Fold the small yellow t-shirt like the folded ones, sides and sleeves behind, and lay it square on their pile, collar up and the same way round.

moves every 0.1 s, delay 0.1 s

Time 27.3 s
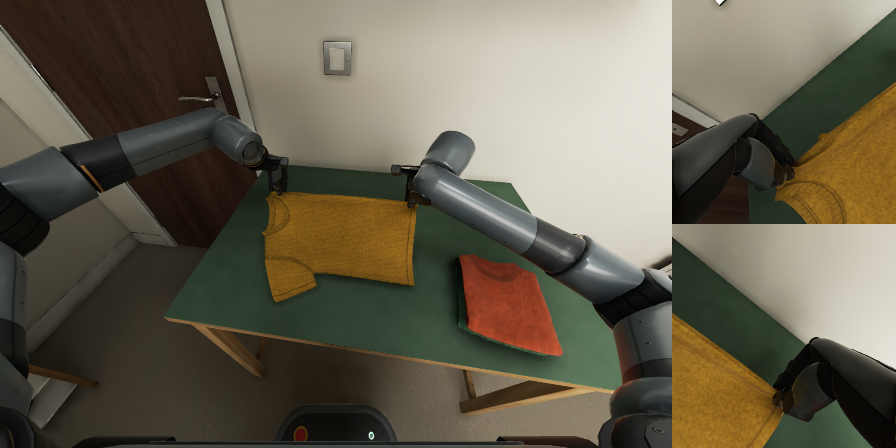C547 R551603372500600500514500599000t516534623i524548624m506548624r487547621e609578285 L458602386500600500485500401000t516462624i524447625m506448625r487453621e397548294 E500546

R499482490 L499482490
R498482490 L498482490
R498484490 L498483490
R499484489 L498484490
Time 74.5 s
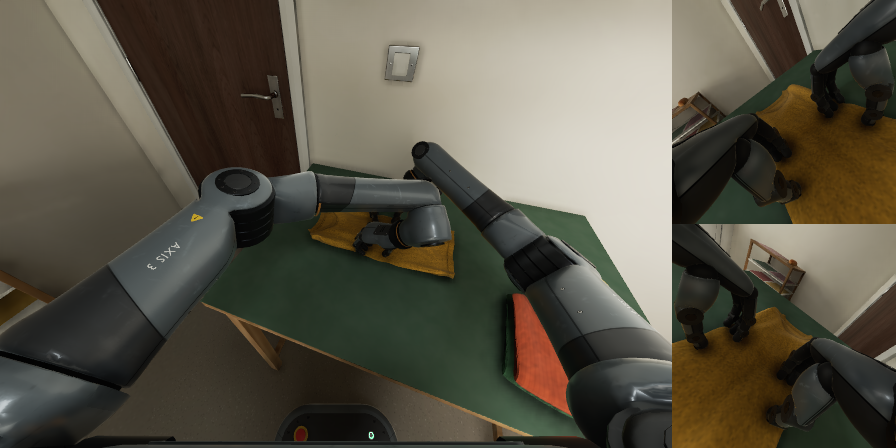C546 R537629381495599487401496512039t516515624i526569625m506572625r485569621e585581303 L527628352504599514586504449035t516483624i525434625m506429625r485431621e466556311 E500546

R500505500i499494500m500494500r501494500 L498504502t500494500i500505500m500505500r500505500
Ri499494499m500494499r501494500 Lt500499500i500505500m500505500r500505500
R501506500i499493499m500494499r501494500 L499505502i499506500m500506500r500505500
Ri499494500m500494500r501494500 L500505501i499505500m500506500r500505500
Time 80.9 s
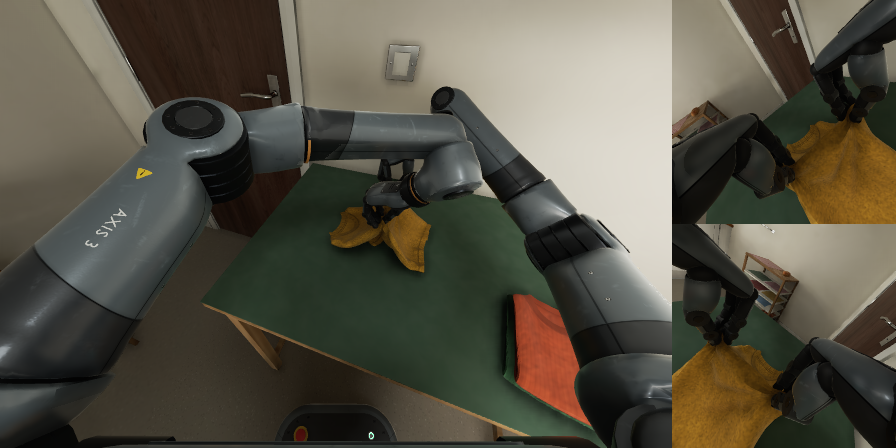C547 R537598380494599487401496513001t517531623i524548624m506550624r487548621e589570304 L527597351503599514585504448000t516465622i524451624m506451623r487452621e464533309 E500546

R500484500 L500485500e500489497
R500484500 L500485500
R500484500 L500484500e500488496
R499484500 L500484500e501484494
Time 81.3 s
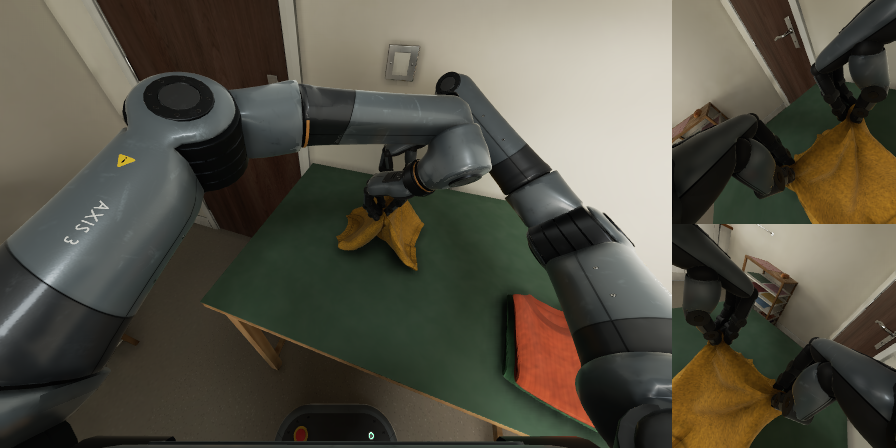C547 R537591380494599487401496513001t517531623i524548624m506550624r487548621e588567305 L527590351503599514585504448000t516465622i524451624m506451623r487452621e464528308 E500546

R499483500 L500483500
R500483500 L499483500
R500484499 L499484500
R500485499 L500485500e501489495
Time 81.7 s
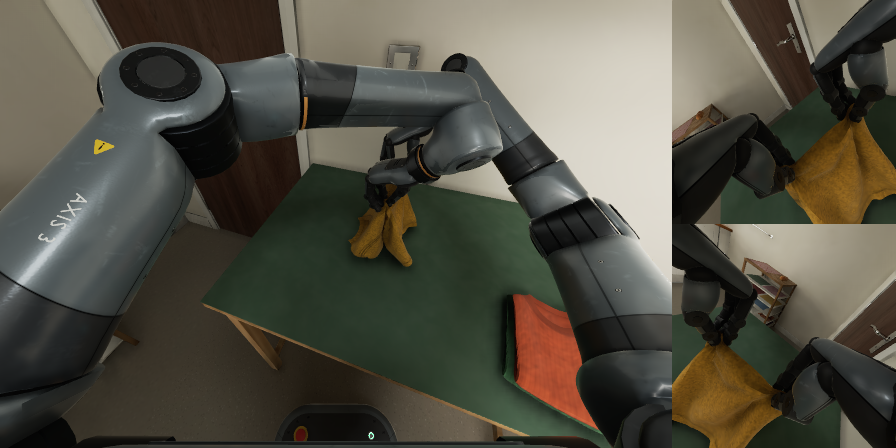C547 R537584381494599487401496513001t517531623i524548624m506550624r487548621e587563306 L527583351503599514585504448000t516465622i524451624m506451623r487452621e464523306 E500546

R500485500 L500485500e502487493
R500486500 L500486499e501488494
R499486499 L500487499
R500487499 L499488500500501500500
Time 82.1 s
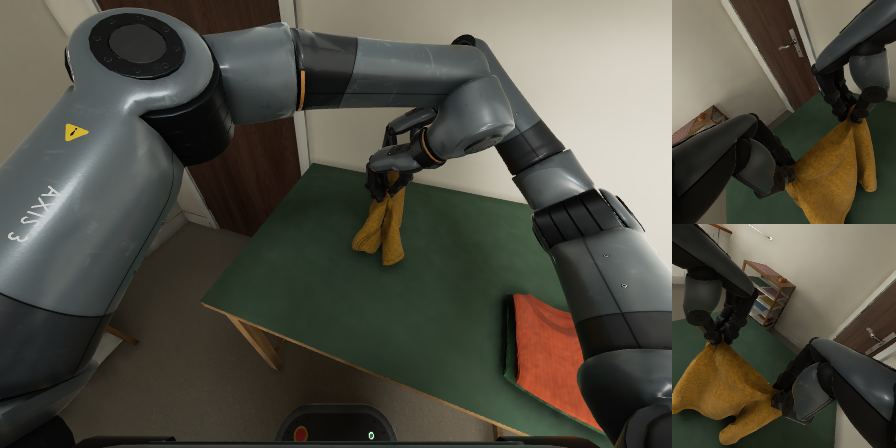C547 R537578381494599487401496513001t517531623i524548624m506550624r487548621e587560307 L527577351504599514585504448000t516465622i524451624m506451623r487452621e464518304 E500546

R501489498500502500500 L498489500500503500500
R502489498500505500500 L497489499500504500500
R503490496500507500500 L496489498500506500500
R503490495500508500500e514498492 L495489498500508500500
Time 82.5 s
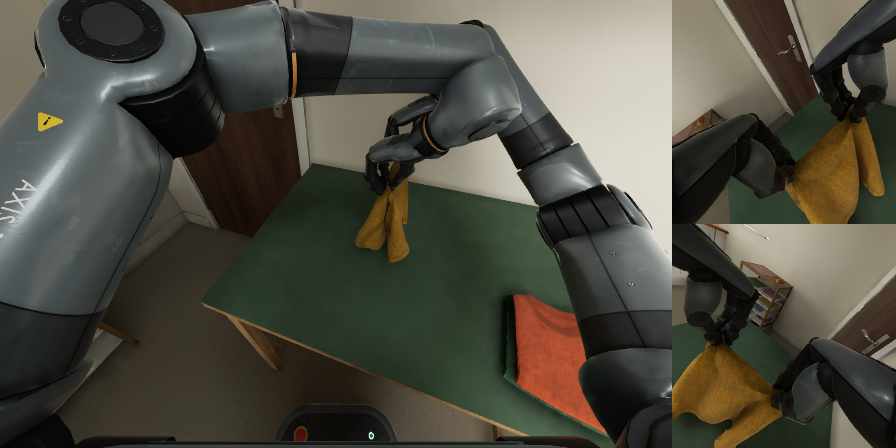C547 R538573380494599487401496516001t517531623i524548624m506550624r487548621e588559306 L526572351504599514584504445000t516465622i524451624m506451623r487452621e462515303 E500546

R503491494500508500500 L495491499500509500500
R504492494500509500500 L495492499500509500500
R504493494500510500500 L494493499500509500500
R504494494500510500500 L494494499500510500500
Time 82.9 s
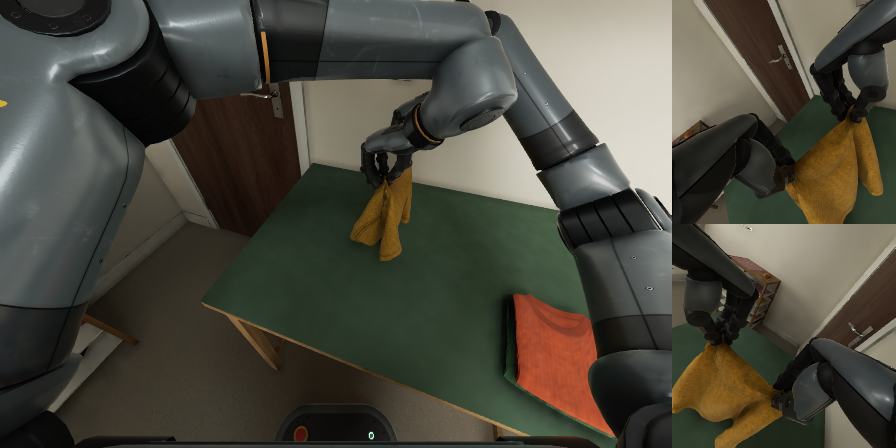C547 R539569378492599488404496529001t517531623i524548624m506550624r487548621e594558303 L525568351506599513576504435000t516465622i524451624m506451623r487452621e457512302 E500546

R503494493500510500500 L494494499500510500500
R503494493500509500500 L495495499500509500500
R503496494500508500500 L495495500500508500500
R503497494500508500500 L496496500500508500500
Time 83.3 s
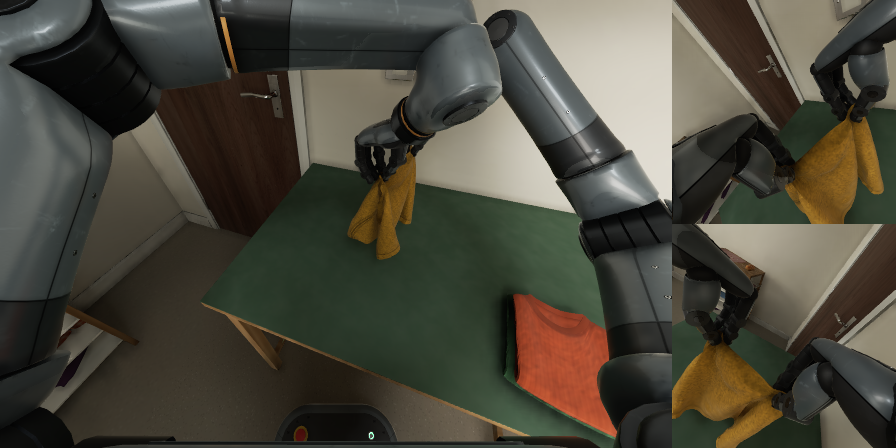C547 R541566375490599489410496542001t517531623i524548624m506550624r487548621e599559299 L522565350507599513566505425000t517465622i524451624m506451623r487452621e450510302 E500546

R503497495500508500500 L496497500500508500500
R502497495500506500500 L496498500500506500500
R501498497500504500500 L498499499500504500500
R500500499
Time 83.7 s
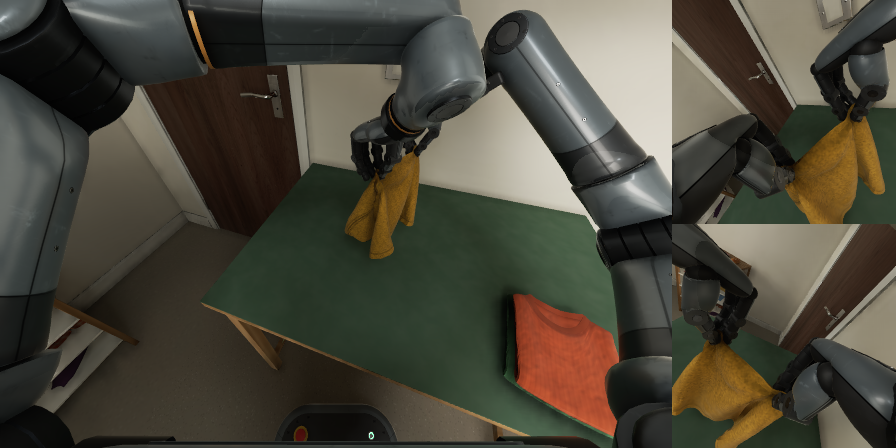C547 R542565373489599491415496552001t516531623i524548624m506550624r487548621e603560296 L520564350509599512557505418000t517465622i524451624m506451623r487452621e445509301 E500546

L500500500
hold
hold
hold
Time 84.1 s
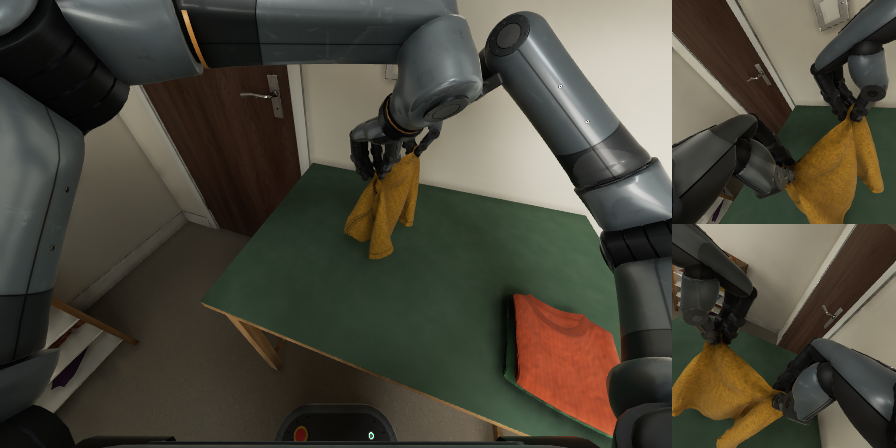C547 R542565372489599491416496554001t516531623i524548624m506550624r487548621e604560295 L520564350509599512556505417000t517465622i524451624m506451623r487452621e444509301 E500546

hold
hold
hold
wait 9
R499499502 L498499503
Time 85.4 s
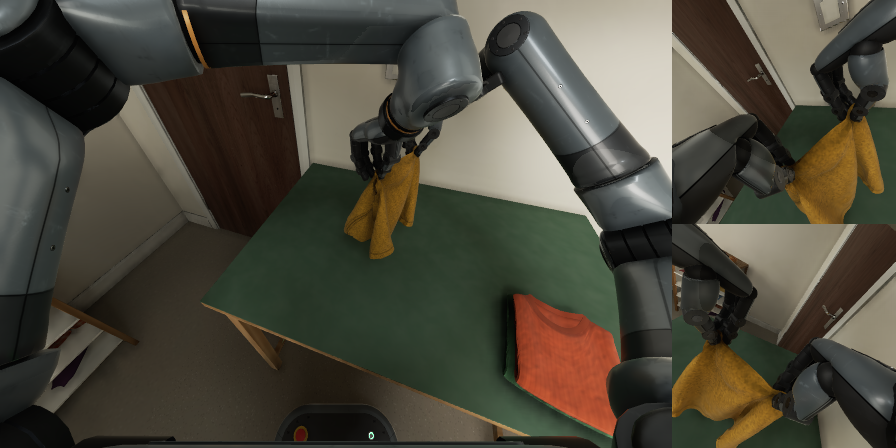C547 R542565372489599491416496553001t516531623i524548624m506550624r487548621e604560296 L520564350509599512556505417000t517465622i524451624m506451623r487452621e444509301 E500546

R498499504500501501500 L495499507500501500500
R496499506500503501500 L492500509500503500500
R496500507500504500500 L492500510500504500500
R495499508500505500500 L491499511500505500500
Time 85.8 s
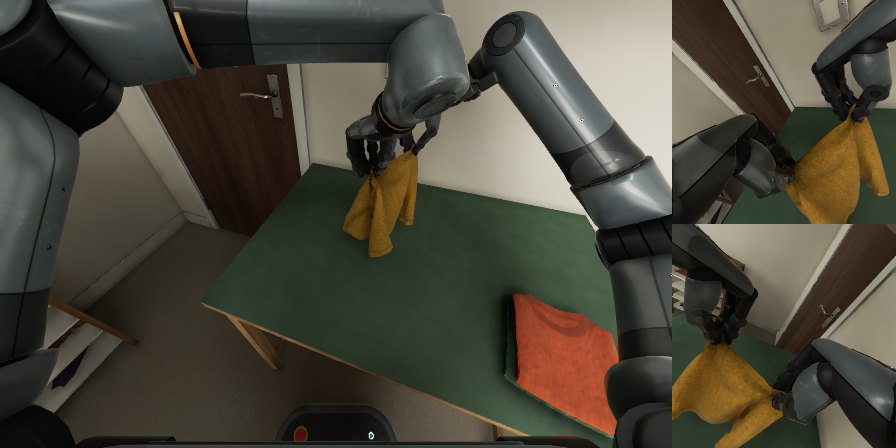C547 R541565374488599491417495556001t516531623i524548624m506550624r487548621e603560296 L518564353509599511553505415000t517465622i524451624m506451623r487452621e442510301 E500546

R495499508500505500500 L491499512500505499500
R495499509500505500500 L490499513500505499500
R494498509501506500500 L490499514500506500500
R494499510501506500500 L489498515500506500500
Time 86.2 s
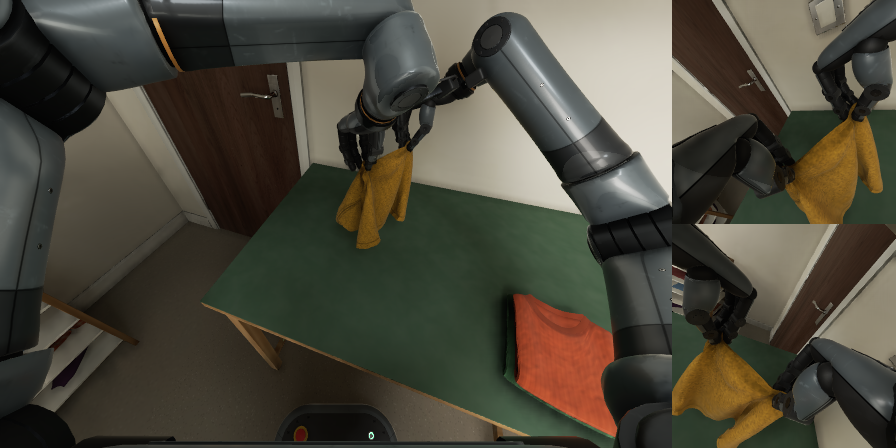C547 R538564378487599492422495562001t516531623i524548624m506551624r487548621e601559298 L514563358511599510547504412000t517465622i524451624m506451623r487452621e437511301 E500546

R494499510500506500500 L489498515500506500500
R494499510500507500500 L488499516500507500500
R493498511500507500500 L488499516500507500500
R493499511500507500500 L488499517500507500500
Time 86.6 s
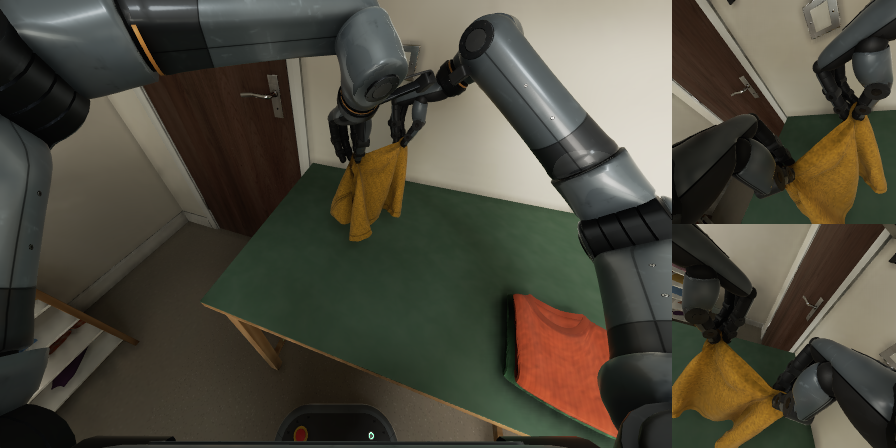C547 R536564383487599493428495569001t516531623i524548624m506551624r487548621e598558300 L509563365511599509537504407000t517465622i524451624m506451623r487452621e432513301 E500546

R493498511500507500500 L488499518500507500500
R493498511500507500500m500492496 L488498518500507500500
R493499511501508500500 L488498517500507500500
R493499511501508499500 L488498517500507500500
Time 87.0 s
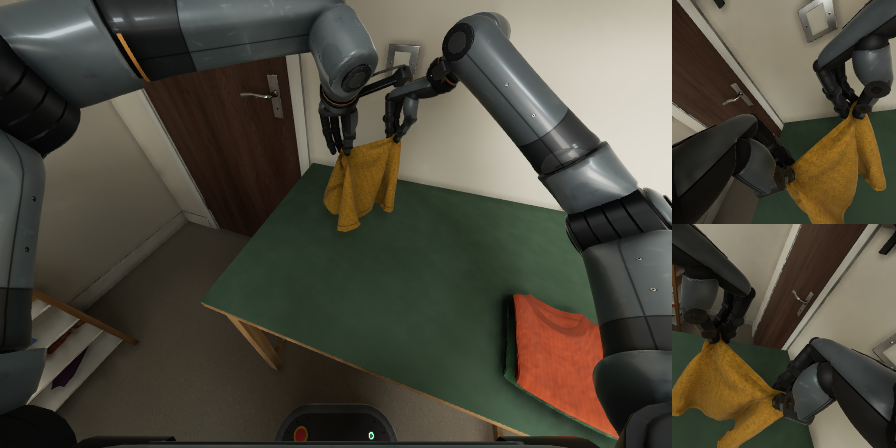C547 R532564388486599494436495577001t516531623i524548624m506551624r487548621e595557303 L504562373512599507527504404000t517465622i524451624m506451623r487452621e427516302 E500546

R493498510500507499500 L488499517500507500500
R493499510500506500500 L488499517501507499500
R493499510500506500500 L489499517501506499500
R493499509500506500500 L490499516500506500500
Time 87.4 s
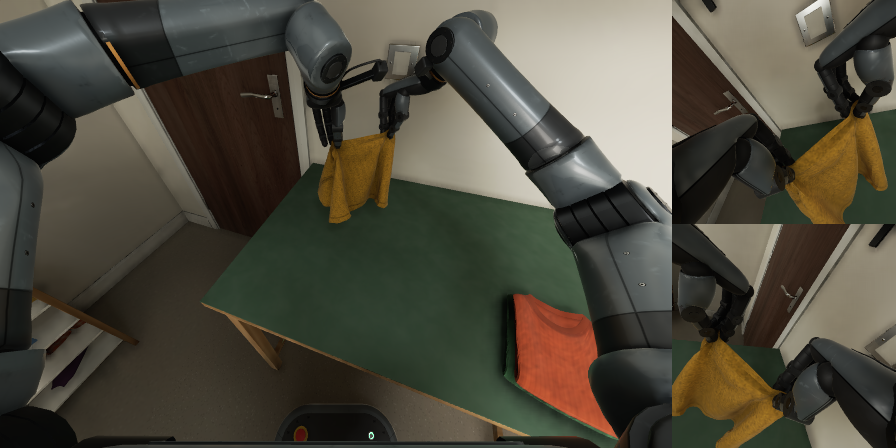C547 R529563393486599496445496583001t515531623i524548624m506551624r487548621e590556305 L499562381514599506516504401000t517465622i524451624m506451623r487452621e423520302 E500546

R494498508501506500500 L491499515500506500500
R495498508501506500500 L491499514500506500500
R494499507500505500500 L492499513500505500500
R494499507500505500500 L492500512500504500500
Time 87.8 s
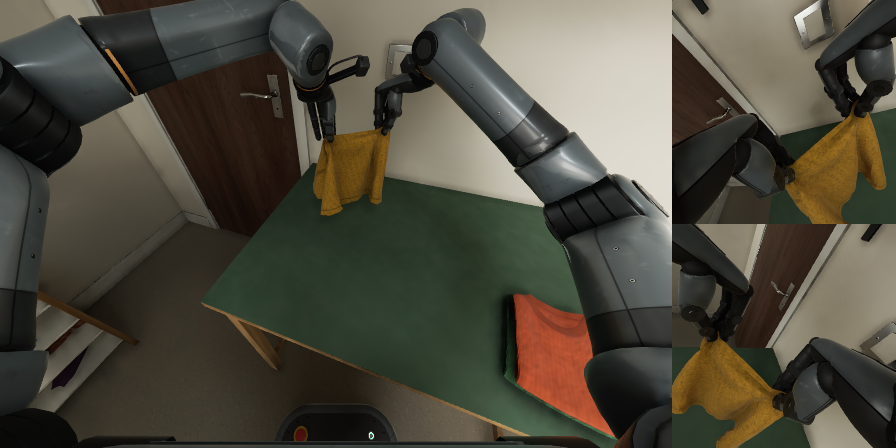C547 R526563396485599497452495587001t515531623i524548624m506551624r487548621e588555307 L495561387514599505508504400000t517465622i524451624m506451623r487452621e421522303 E500546

R496499506500505500500 L493500511500504500500
R496499505500504500500 L494499509500504500500
R497500504500503500500 L495499507500503500500
R498499503 L497499504500502500500
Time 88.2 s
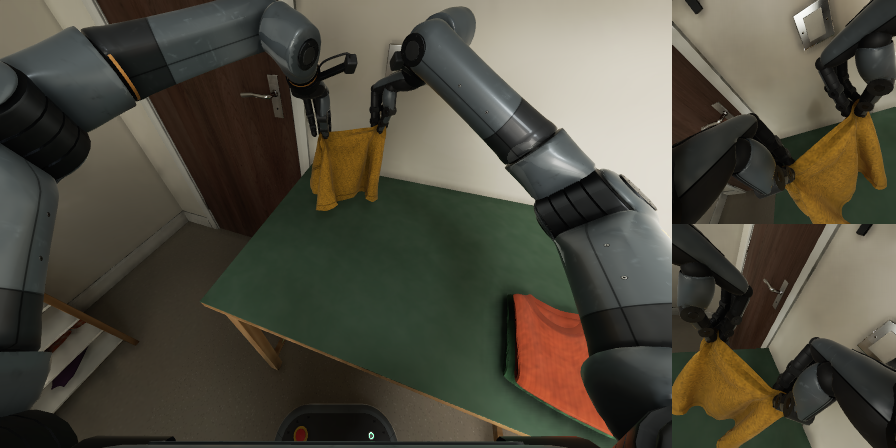C547 R524562399485599498457495590001t515531623i524548624m506551624r487548621e585554308 L492561391514599504503503400000t517465622i524451624m506451623r487452621e421524304 E500546

hold
hold
R501500499
hold
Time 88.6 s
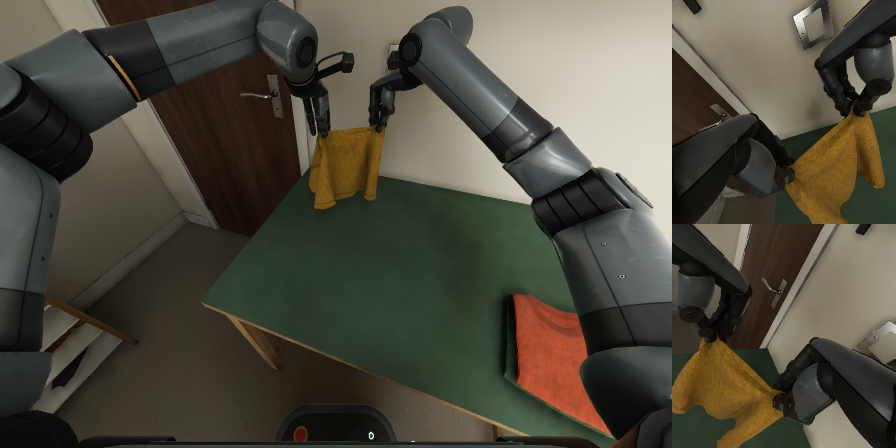C547 R524562399485599498458495591001t515531623i524548624m506551624r487548621e584554308 L492561392514599504501503400000t517465622i524451624m506451623r487452621e421525304 E500546

hold
L499500500
hold
hold
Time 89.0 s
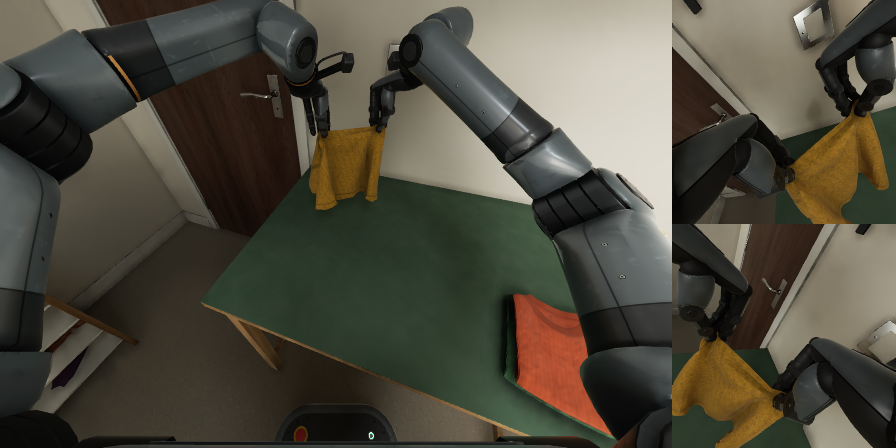C547 R524562399485599498458495591001t515531623i524548624m506551624r487548621e584554308 L492561392514599504501504400000t517465622i524451624m506451623r487452621e421525304 E500546

R499499500 L499499500
B494500499
B481500499
L500499497501500500500 B465500498
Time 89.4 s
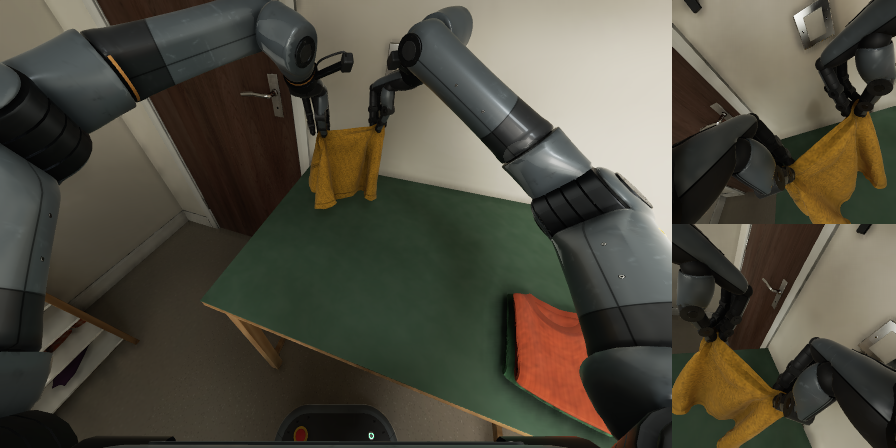C547 R524563399485599498458496591001t515531623i524548624m506551624r487548621e584554308 L492562392514599503501503400000t517465622i524451624m506451623r487452621e421525304 E500546

L500496493 B453500497
R501494490 B446500496
B444501496
B447501497
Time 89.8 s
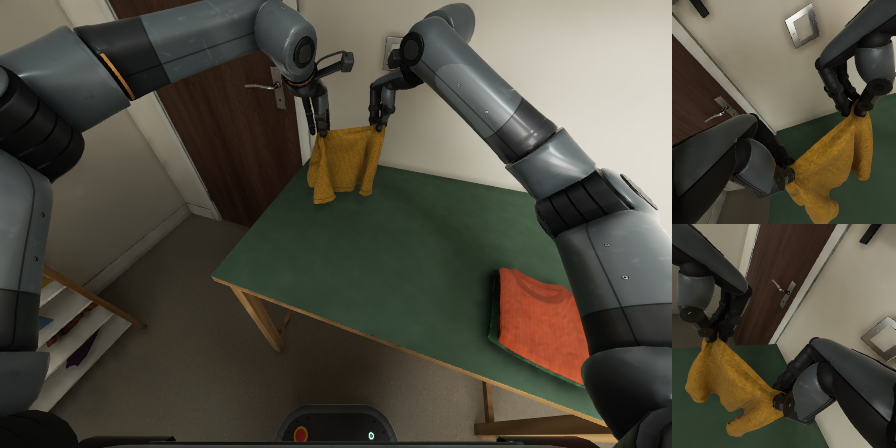C547 R524562398485599499458495591001t515531623i524548624m506551624r487548621e585554308 L492561391514599505501505400000t517465622i524451624m506451623r487452621e420524303 E500546

B454500499
B467500501
R499506508 B482500501
B495500497
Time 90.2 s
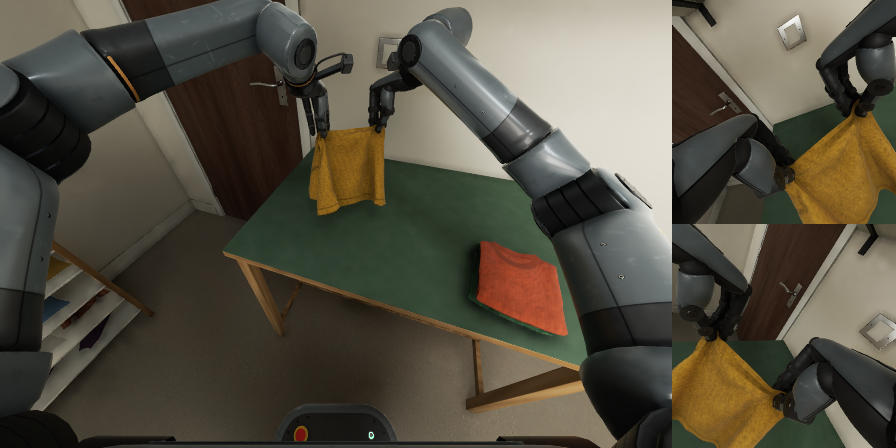C547 R524562399485599498458495591001t515531623i524548624m506551624r487548621e584554310 L492561392514599504502504400000t517465622i524451624m506451623r487452621e421525305 E500546

B501500489
B501500477
R502501501 B500500463
R503499499 L502499498 B500500451
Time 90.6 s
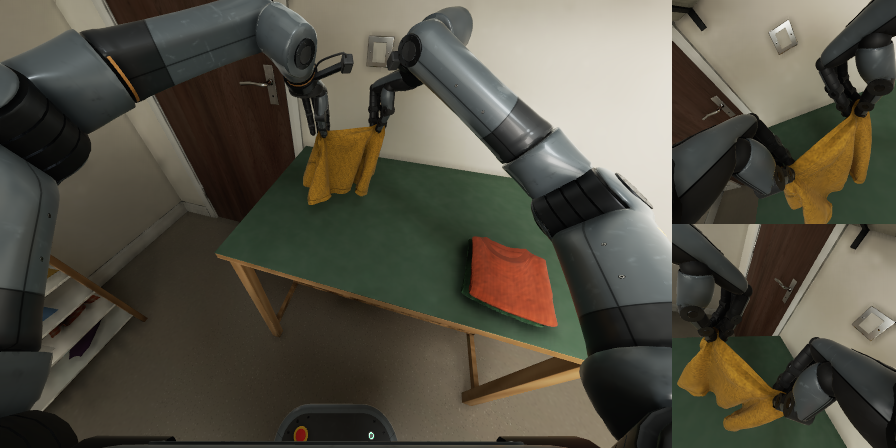C547 R524563399486599498458496591001t515531623i524548624m506551624r487548621e585554308 L492562392514599504501504400000t517465622i524451624m506451623r487452621e421525303 E500546

Rt505527490 L503498498 B500500442
R503499499 B499500435
L501500500 B499500428
B500500424
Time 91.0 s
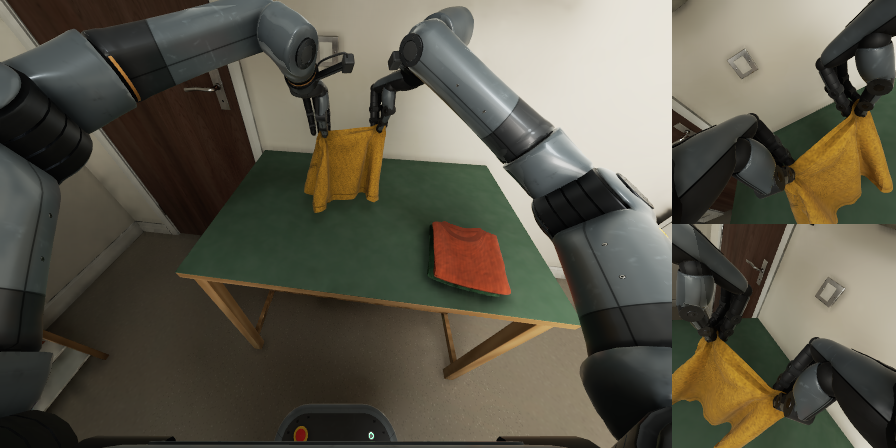C547 R524562399485599498458495591001t515532623i524548624m506551624r487548621e582554311 L492561392514599504501504400000t517465622i524451624m506451623r487452621e419525301 E500546

L501499499 B500500423
B500500424
Rt506527489 B500500426
R500499499 B500500432
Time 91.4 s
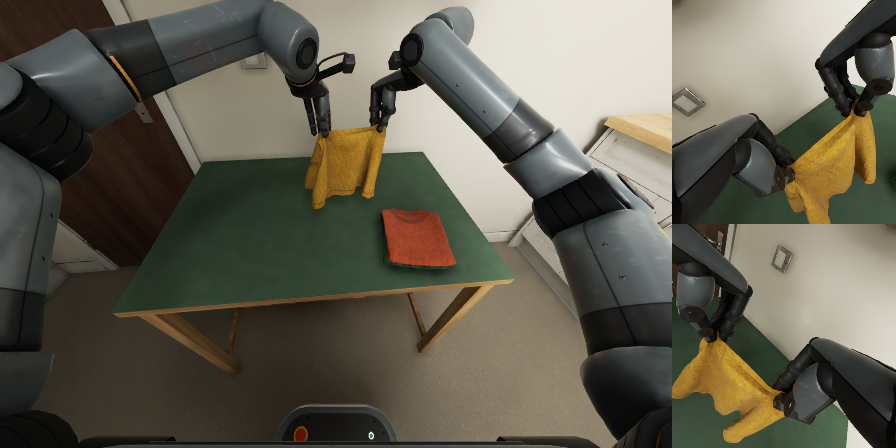C547 R524562399485599498458495591001t514532623i524548624m506551625r487548621e584554308 L492561392514599504501504400000t517465622i524451624m506451623r487452621e421525304 E500546

B500500439
B500500448
L498499499 B500500459
R498500500 L497500500 B500500471
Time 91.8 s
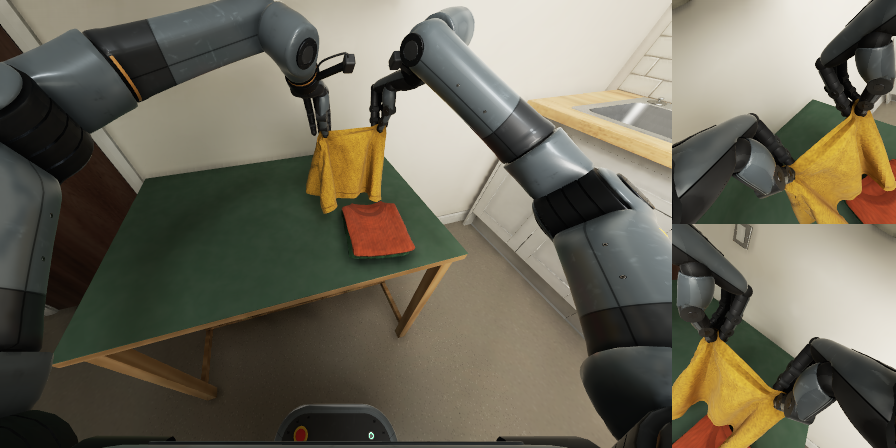C547 R524562399485599498458495591001t514532623i524547624m506551625r487548621e583554310 L492561392514599504501504400000t517465622i524451624m506451623r487452621e420525303 E500546

B500500484
R497500500 L496500500
hold
hold
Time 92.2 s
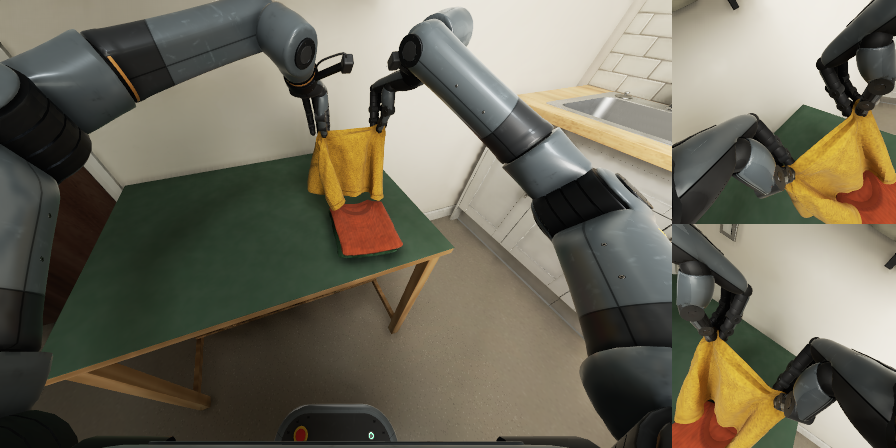C547 R524563399485599498458495591001t514532623i524548624m506551625r487548621e584554308 L491561392514599504502504400000t517465622i524451625m506451623r487452621e421525304 E500546

hold
hold
hold
hold
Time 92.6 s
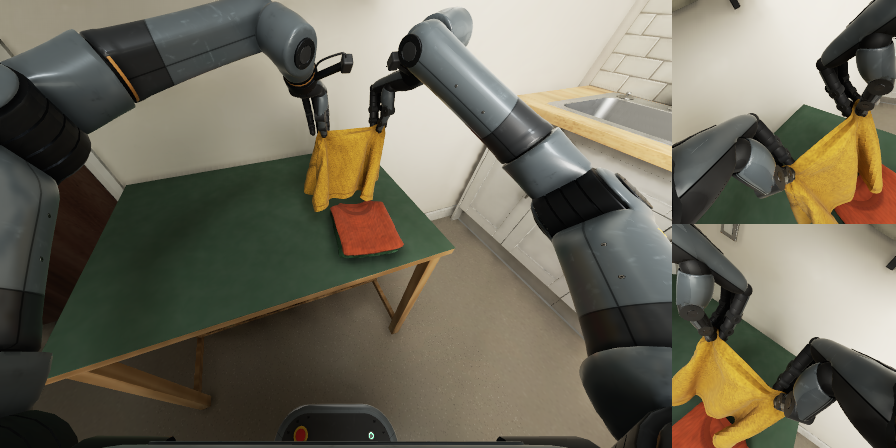C547 R524563399485599498458495591001t514532623i524547624m506551625r487548621e584554308 L492561392514599504501504400000t517465622i524451625m506451623r487452621e421525304 E500546

hold
hold
hold
hold
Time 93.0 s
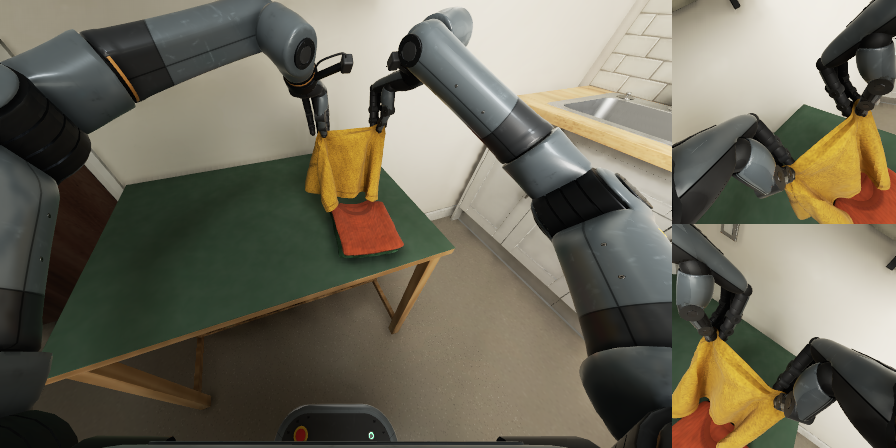C547 R524563399485599498458495591001t514532623i524547624m506551625r487548621e584554308 L492561392514599504501504400000t517465622i524451625m506451623r487452621e421525304 E500546

hold
hold
hold
hold
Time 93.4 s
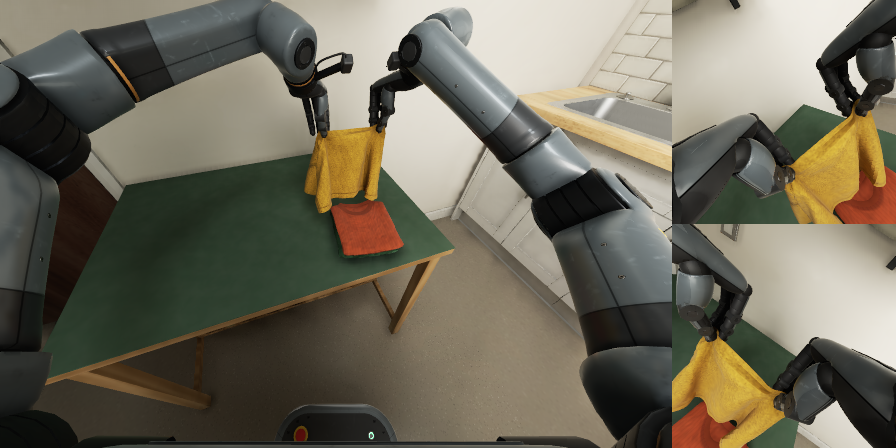C547 R524563399485599498458495591001t514532623i524547624m506551625r487548621e584554308 L492561392514599504501504400000t517465622i524451625m506451623r487452621e421525304 E500546

hold
hold
hold
hold
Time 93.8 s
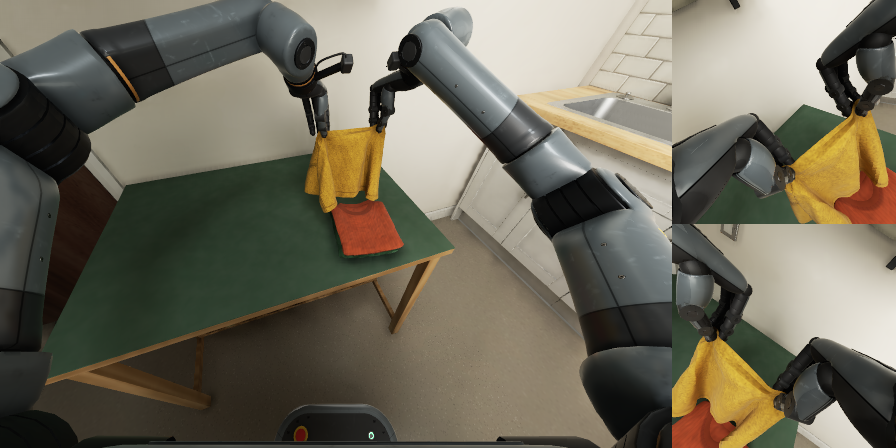C547 R524563399485599498458495591001t514532623i524547624m506551625r487548621e584554308 L492561392514599504501504400000t517465622i524451625m506451623r487452621e421525304 E500546

hold
hold
hold
hold
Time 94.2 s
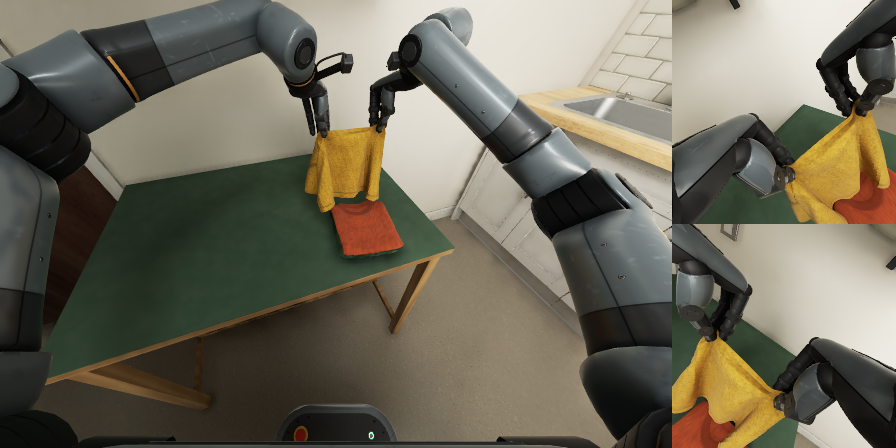C547 R524563399485599498458495591001t514532623i524547624m506551625r487548621e584554308 L492561392514599504501504400000t517465622i524451625m506451623r487452621e421525304 E500546

hold
hold
hold
hold
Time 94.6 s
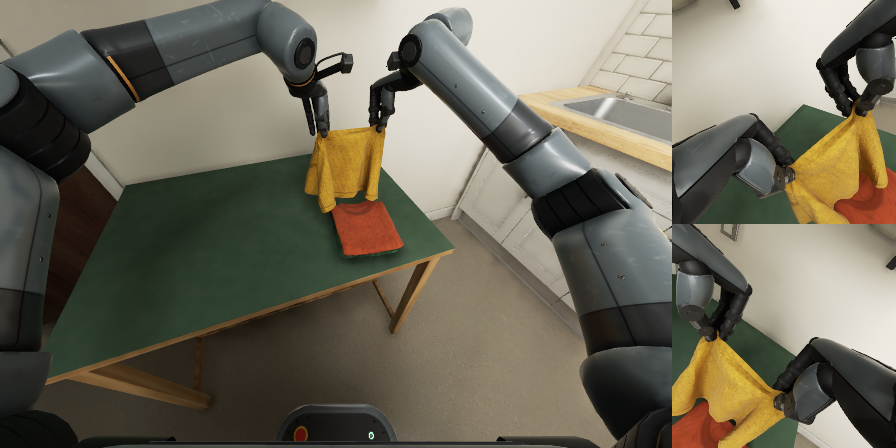C547 R524563399485599498458495591001t514532623i524547624m506551625r487548621e584554308 L492561392514599504501504400000t517465622i524451625m506451623r487452621e421525304 E500546

hold
hold
hold
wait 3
R501500502501501500500 L501500502501501500500
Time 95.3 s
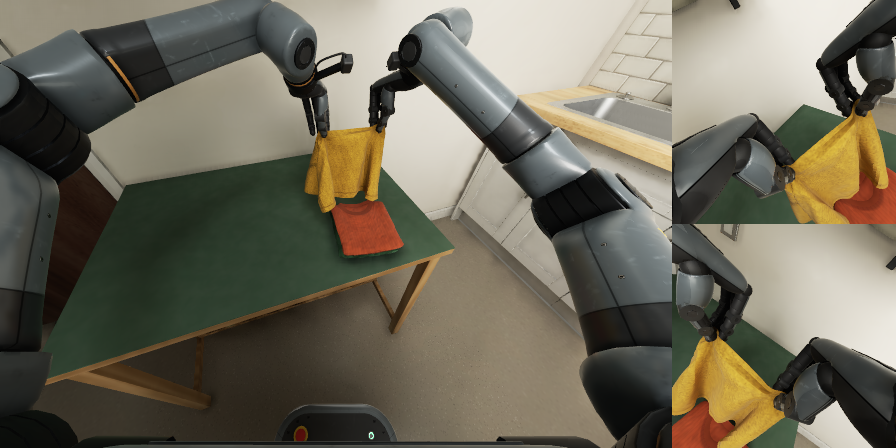C547 R524563399485599498458495591001t514532623i524547624m506551625r487548621e584554308 L492561392514599504501504400000t517465622i524451625m506451623r487452621e421525304 E500546

R503500505502501500500 L503500505502501501500
R504500507503501500500 L504500507503501501500
R505500508504501501500 L504500508504501501500
R505500508504500501500 L503500508504500501500
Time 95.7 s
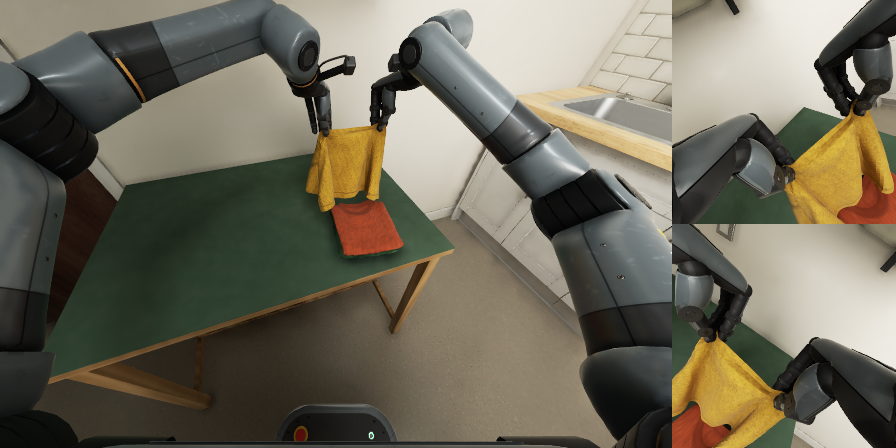C547 R525563402485599502459492591001t514532623i524547624m506551625r487548621e584554308 L493561395513599507500508400000t517465622i524451625m506451623r487452621e422525304 E500546

R505500508504500501500 L504500508505500501500
R505501508505500501500 L505501509505500501500
R505502509506500501500 L504501509506500501500
R505502509506500501500 L504502509506501501500
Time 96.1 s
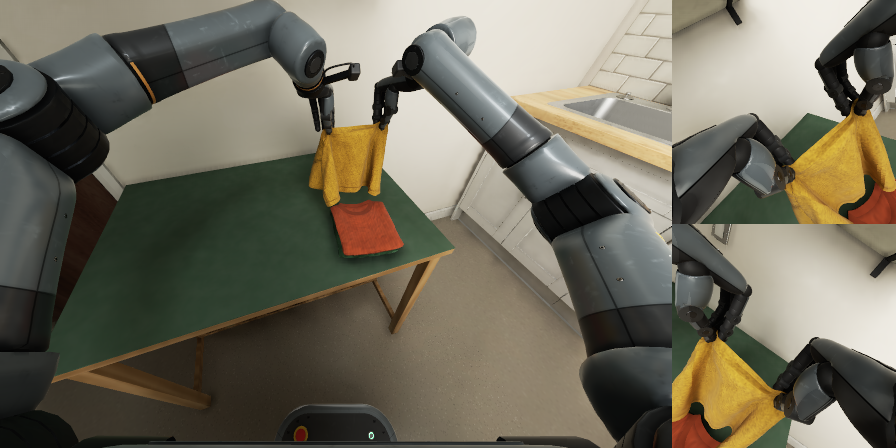C547 R527563406483598509460485590001t514532623i524548624m506552625r487548621e585556308 L495562399512598514500514401000t517465622i524450625m506451623r487452621e425525305 E500546

R505502509506500501500 L504502509507501501500
R504502509507500501500 L504503509507500501500
R504503508508501501500t506527490 L504502508507500502500
R504503508508501501500 L503503508507500502500
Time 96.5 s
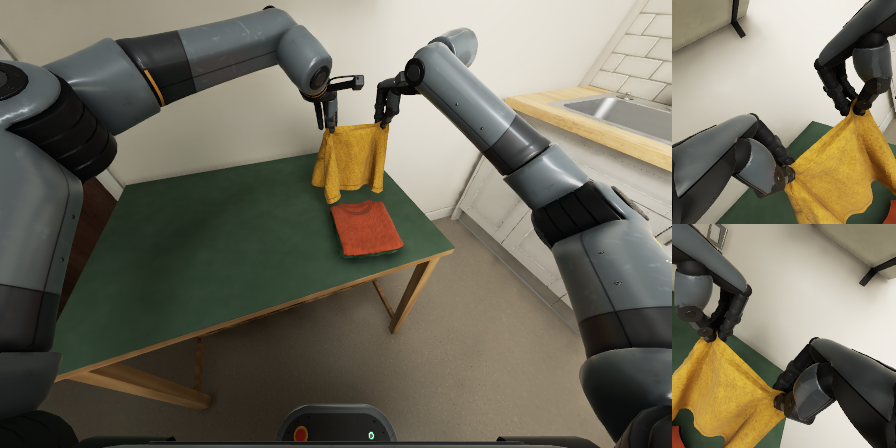C547 R528564410481597518460476588001t514532623i524548624m506552625r487548621e586558307 L496563403510597524499524403000t517464622i524450625m506451623r487452621e426526306 E500546

R503504507507500502500m500490495 L503503507507500501500
R502504507507500502500 L502505506508500501500
R502506506507500501500 L501506506508500501500
R502507505507500501500 L501507505507500502500
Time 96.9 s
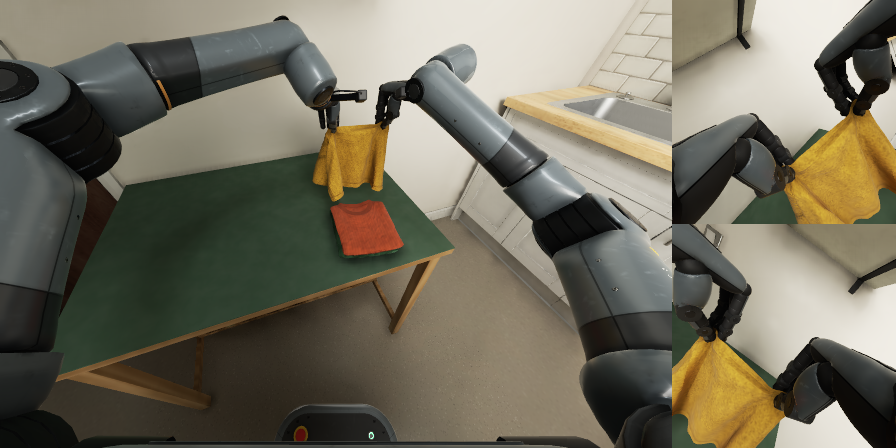C547 R530566414479594529461465585001t514532623i524548624m506552625r487548621e588562306 L497565407508593535498535406000t517464622i524450625m506451623r487452621e427526306 E500546

R502508505507500501500 L502508504507500502500
R502508504507500502500 L502508504507500501500
R501509504507500502500 L500509503507500501500
R501509503507500501500 L500508503506500501500
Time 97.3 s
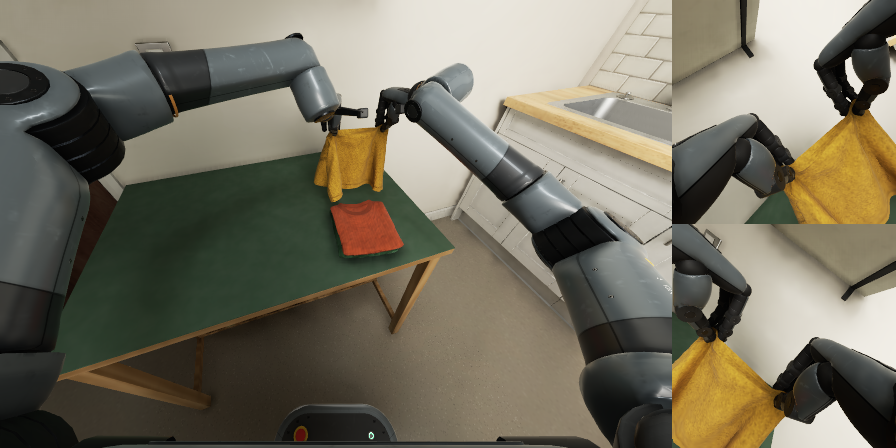C547 R530569416477590538462456581001t514533623i524548624m506552625r487548621e590567304 L498568410506589544498544410000t517464622i524450625m506451623r487452621e428526307 E500546

R500508502506500501500 L500508502505500501500
R500507502505500501500 L500507501505500501500
R500506501504500501500 L501506501505500501500
R500503500
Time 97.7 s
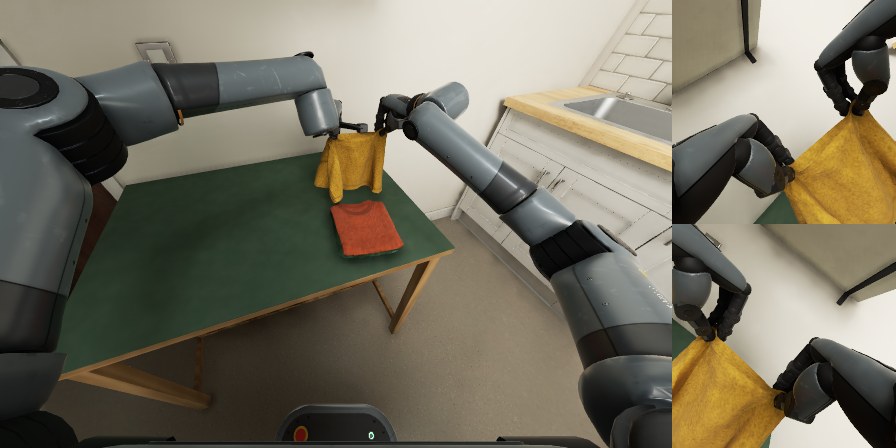C547 R530573418476586546463448577001t514533623i524548624m506552625r487548621e591572302 L498571411504586551497551414000t517464622i524450625m506451623r487452621e428527307 E500546

R501501500501500500500
hold
hold
hold
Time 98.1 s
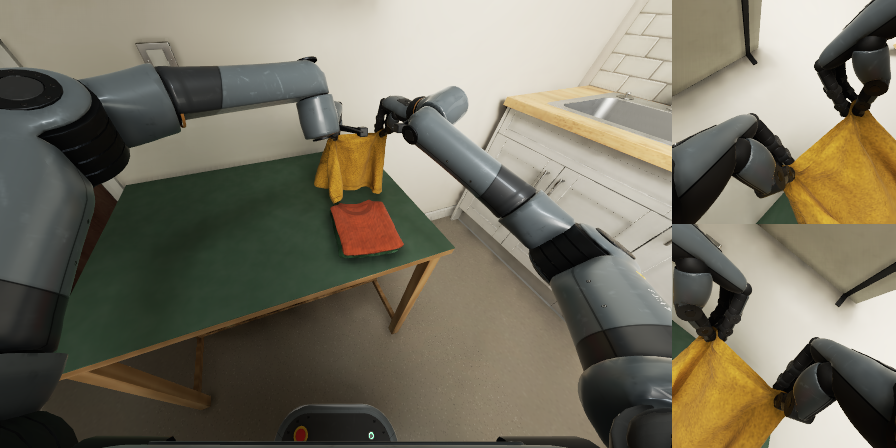C547 R530573418475585547463447576001t514533623i524548624m506552626r487548621e591573302 L498572411504585553497553415000t517464622i524450625m506451623r487452621e429527307 E500546

hold
hold
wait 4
R499502503 L498502503
R498504506 L497505505500500501500
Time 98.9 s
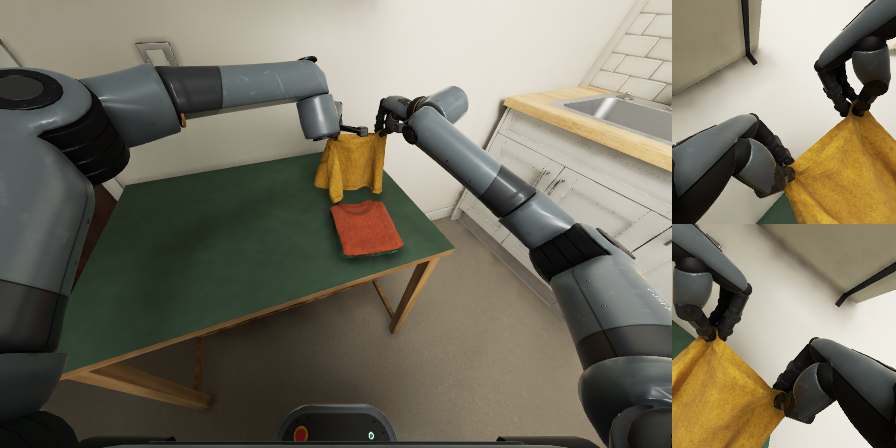C547 R530573418476585547463447576001t514533623i524548624m506552626r487548621e591573302 L498572411504585553497553415000t517464622i524450625m506451623r487452621e429527307 E500546

R498506506 L497507506
R498506505 L498507505
R499506502 L498506502
R499505499 L498505499
